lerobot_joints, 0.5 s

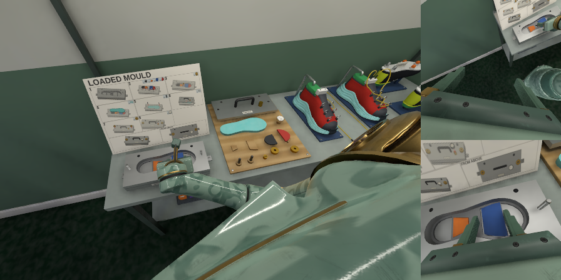R joints 11 9 -40 106 2 -102 -85, 456 -144 31, 65 -29 -70, -40 -92 1, 54. L joints 37 105 -8 137 -98 78 -36, 365 324 399, 53 -20 -83, -77 -53 -36, 110. Torso joints 390. Base. Head -37 52. Camera 109 -45 590, 49 -37 -79, -60 -80 0
{"right_j1.pos": 11.3, "right_j2.pos": 9.4, "right_j3.pos": -40.4, "right_j4.pos": 105.6, "right_j5.pos": 2.4, "right_j6.pos": -102.0, "right_j7.pos": -85.2, "right_grip.pos": 49, "left_j1.pos": 37.2, "left_j2.pos": 105.1, "left_j3.pos": -7.7, "left_j4.pos": 137.4, "left_j5.pos": -98.1, "left_j6.pos": 77.5, "left_j7.pos": -36.5, "left_grip.pos": 100, "t1.pos": 390.2, "forward.pos": 0.0, "left.pos": 0.0, "turn_left.pos": 0.0, "pan.pos": -36.8, "tilt.pos": 52.0}

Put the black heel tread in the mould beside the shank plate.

{"right_j1.pos": 11.8, "right_j2.pos": 8.4, "right_j3.pos": -40.4, "right_j4.pos": 105.6, "right_j5.pos": 2.4, "right_j6.pos": -103.0, "right_j7.pos": -85.4, "right_grip.pos": 49, "left_j1.pos": 37.2, "left_j2.pos": 105.1, "left_j3.pos": -7.7, "left_j4.pos": 137.4, "left_j5.pos": -98.1, "left_j6.pos": 77.5, "left_j7.pos": -36.5, "left_grip.pos": 100, "t1.pos": 390.2, "forward.pos": 0.1, "left.pos": 0.0, "turn_left.pos": 0.0, "pan.pos": -36.8, "tilt.pos": 51.9}
